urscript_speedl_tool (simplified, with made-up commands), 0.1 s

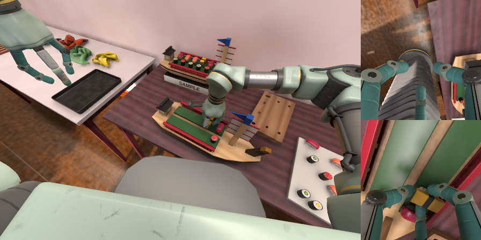R 129 490 341, 0 100 1, 53 -1 85, 26, tips 0 -21 146, 18 10 147, -18 10 147. L -339 229 320, 0 100 0, 20 0 98, 46, tips 0 31 146, 27 -16 147, -26 -16 147. Base. Camera 587, 0 81 59, 100 0 0

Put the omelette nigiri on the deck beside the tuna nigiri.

right: speedl(in_tool([0.000, 0.001, 0.014, 0.00, 0.00, 0.00]), a=5)
right: rq_move(237)
right: set_thumb([0.000, 0.000, 0.000])
right: set_index([0.000, 0.000, 0.000])
right: set_middle([0.000, 0.000, 0.000])
left: speedl(in_tool([0.000, 0.000, 0.000, 0.00, 0.00, 0.00]), a=5)
left: rq_move(172)
left: set_thumb([0.000, 0.000, 0.000])
left: set_index([0.000, 0.000, 0.000])
left: set_middle([0.000, 0.000, 0.000])
set_base([0.000, 0.000, 0.00])
